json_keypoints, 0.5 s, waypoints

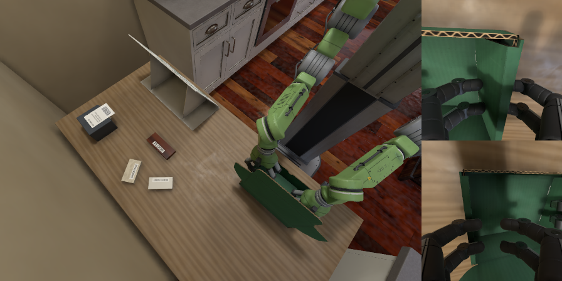R 474 -94 882, 13 27 -95, -5 96 27, 23, tips 18 -20 131, 18 19 131, -18 19 130, -18 -19 131. L 474 109 831, 22 0 -98, -1 100 0, 26, tips 19 22 128, 18 -20 128, -18 -16 126, -18 21 129. Base. Camera 767 -116 1625, -31 -27 -91, -69 73 2
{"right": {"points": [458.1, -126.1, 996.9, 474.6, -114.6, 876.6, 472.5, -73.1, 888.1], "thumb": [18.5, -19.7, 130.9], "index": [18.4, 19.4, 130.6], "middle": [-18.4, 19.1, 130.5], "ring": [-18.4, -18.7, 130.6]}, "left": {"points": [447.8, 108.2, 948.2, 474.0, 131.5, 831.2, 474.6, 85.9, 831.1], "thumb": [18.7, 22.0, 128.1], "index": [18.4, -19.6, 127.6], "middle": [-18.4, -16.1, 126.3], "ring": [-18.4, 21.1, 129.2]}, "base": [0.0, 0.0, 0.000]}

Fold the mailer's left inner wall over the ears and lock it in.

{"right": {"points": [456.4, -128.9, 987.7, 473.1, -119.9, 866.4, 470.5, -69.8, 881.0], "thumb": [18.4, -29.0, 137.4], "index": [18.4, 18.9, 130.5], "middle": [-18.4, 19.2, 130.4], "ring": [-18.4, -18.8, 130.5]}, "left": {"points": [419.1, 111.0, 931.9, 482.6, 129.2, 831.0, 483.4, 104.5, 830.1], "thumb": [18.8, 12.0, 126.0], "index": [18.4, -5.4, 123.4], "middle": [-18.4, -4.3, 122.6], "ring": [-18.4, 4.2, 122.7]}, "base": [0.1, 0.1, 0.000]}
